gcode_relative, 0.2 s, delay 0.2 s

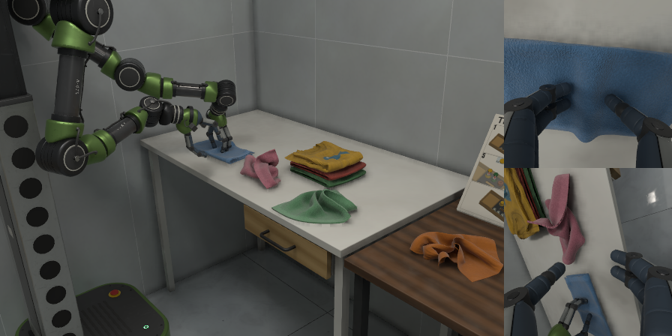R 443 -217 907, 54 -21 -82, -79 21 -57, 59, tips 0 -39 146, 12 37 147, -12 37 147. L 613 -14 802, 1 -2 -100, -8 100 -2, 44, tips 0 31 145, 12 -30 146, -12 -30 146. Base. Camera -423 -1563 1479, 56 73 -38, 78 -63 -5

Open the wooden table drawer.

T1 G91 G1 X0.0 Y0.0 Z0.0 A0.0 B0.0 C0.0 S59.5
T2 G91 G1 X0.0 Y0.0 Z0.0 A0.0 B0.0 C0.0 S6.5
T2 M100 (thumb) 0.0 -16.6 -6.0
T2 M100 (index) 0.0 12.4 -3.9
T2 M100 (middle) 0.0 12.2 -3.8
